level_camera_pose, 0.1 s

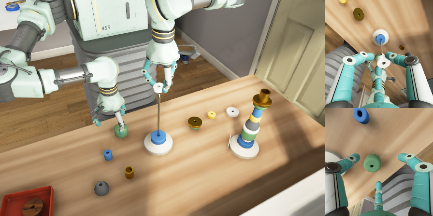R -169 655 628, 0 100 0, -59 0 81, 98, tips 0 -57 147, 50 29 147, -50 28 147. L 9 442 591, 0 100 0, 32 0 -95, 33, tips 0 26 147, 18 -11 145, -22 -14 146. Camera 724, 1 68 74, 100 -2 0
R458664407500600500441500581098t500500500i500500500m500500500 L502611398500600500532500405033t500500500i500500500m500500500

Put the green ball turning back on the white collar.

R458664407500600500441500581099 L502610398500600500532500405018t500497499m503504499
